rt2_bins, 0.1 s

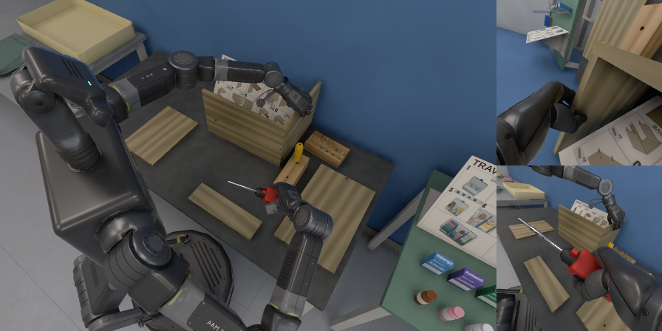R 375 -157 269, -32 34 -88, 57 81 11, 0, tips 17 40 119, 20 54 121, 4 42 118, -12 49 119, -29 61 110. L 718 144 225, 47 22 -86, -31 95 8, 9, tips 16 -35 124, 21 -60 126, 5 -58 125, -12 -55 121, -27 -55 109. Base. Camera 122 -471 1050, 28 49 -83, 87 -50 0

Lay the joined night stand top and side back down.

0 126 124 129 129 117 135 255 128 128 128 128 128 128 128 128 128 128 128 128 128 128 128 128 128 128 128 128 128 255 128 128 128 128 128 128 128 128 128 128 128 128 128 128 128 128 128 128
